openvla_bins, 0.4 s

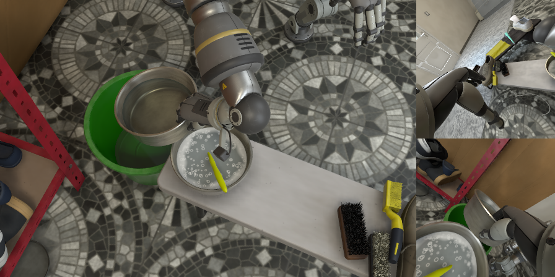R -39 -25 1044, -13 33 93, -86 -50 6, 0, tips 13 38 105, 18 48 106, 2 48 105, -11 50 101, -22 57 91. L 250 -211 890, 1 43 90, -39 -83 40, 81, tips 13 10 103, 18 -89 104, 3 -89 105, -11 -90 102, -24 -88 86. Camera 1052, -1 -43 -90

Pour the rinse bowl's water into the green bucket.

125 123 123 101 159 112 0 128 128 128 128 128 128 128 128 128 128 128 128 128 128 128 128 128 128 128 128 128 255 128 128 128 128 128 128 128 128 128 128 128 128 128 128 128
